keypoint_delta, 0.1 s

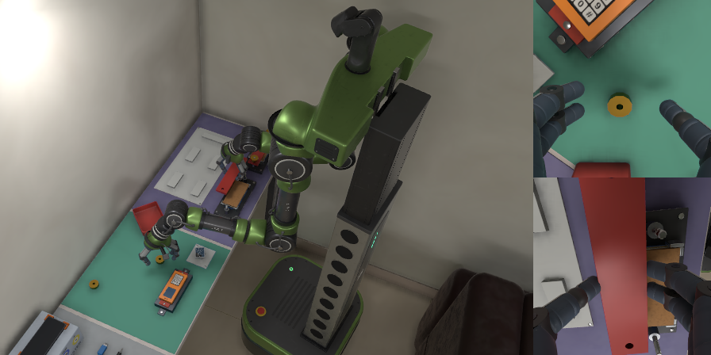R -29 1556 1338, 0 100 0, 93 0 -38, 39, tips 0 -28 145, 12 28 146, -12 28 146. L -260 1583 958, 0 100 0, -92 0 -40, 72, tips 0 45 145, 12 -44 147, -12 -44 146. Base. Camera 2445, 5 76 65, 100 -7 0

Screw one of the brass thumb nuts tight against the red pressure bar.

R503500490515499495488499506t500521493i500482495m500482495 L500500500496500498504500502t500500500i500500500m500500500 B500500500
